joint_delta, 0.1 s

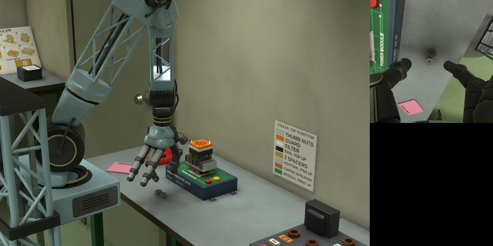R joints 29 28 48 138 -44 30 -136, 474 96 94, 0 0 -100, -98 -19 0, 66, tips 0 -53 176, 30 125 157, 0 36 178, -30 125 157. Torso joints 547. Camera -611 -1433 896, 58 75 -32, 79 -61 0

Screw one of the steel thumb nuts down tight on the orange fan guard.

R445527438504439465558487t500510500i500500500m500495500r500500500
